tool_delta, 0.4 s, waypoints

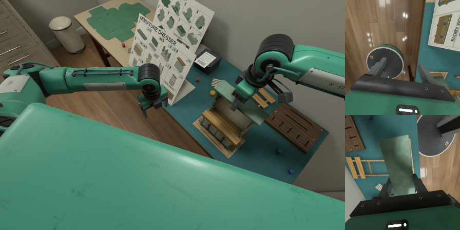R 236 474 300, -1 100 0, -75 -1 -66, 56. L -76 610 349, 0 100 0, 85 0 53, 90. Base. Camera 752, 0 89 46, 100 0 0

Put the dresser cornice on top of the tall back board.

R500498502501500500490 L500500500500500500500 B500500500
